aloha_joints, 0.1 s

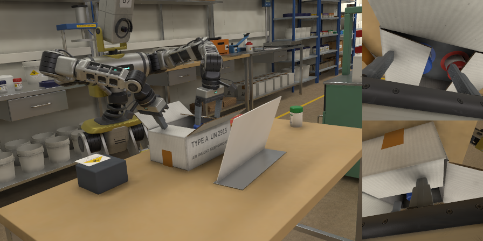R joints 105 27 -115 81 -44 58 -66, 487 -31 137, -12 52 -85, -97 -23 0, 0. L joints 104 16 -116 56 -59 88 48, 542 131 142, -17 -3 -98, 24 -97 -1, 110. Torso joints 349. Base. Camera 1532 -648 455, -81 54 -24, 57 82 -7
[1.820, 0.279, -2.018, 0.978, -1.030, 1.528, 0.839, 1.00, 1.826, 0.463, -2.002, 1.418, -0.762, 1.015, -1.156, 0.00, 0.349, 0.000, 0.000, 0.000]

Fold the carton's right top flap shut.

[1.800, 0.219, -2.005, 0.914, -1.020, 1.532, 0.839, 1.00, 1.821, 0.461, -2.003, 1.414, -0.762, 1.014, -1.161, 0.00, 0.349, 0.000, 0.000, 0.000]
